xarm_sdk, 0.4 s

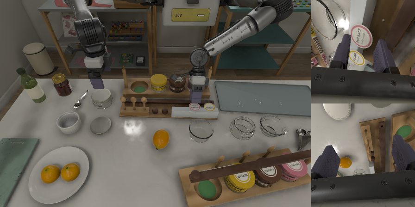R 599 -388 213, 0 0 -100, -100 5 0, 94. L 583 -17 78, 50 -1 -87, -87 3 -50, 42. Base. Camera 1133 -179 646, -68 -1 -74, -1 100 -1
right.set_servo_cartesian([598.8, -388.4, 213.3, -179.9, -0.1, -92.7])
right.set_gripper_position(849)
left.set_servo_cartesian([582.7, -16.7, 78.2, -150.3, 0.1, -91.7])
left.set_gripper_position(383)
base.move(0.0, 0.0, 0.0)

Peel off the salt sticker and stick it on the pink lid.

right.set_servo_cartesian([598.9, -388.4, 213.4, -179.9, -0.1, -92.7])
left.set_servo_cartesian([597.2, -17.6, 54.0, -149.8, 0.1, -91.7])
base.move(-0.1, 0.1, 0.0)
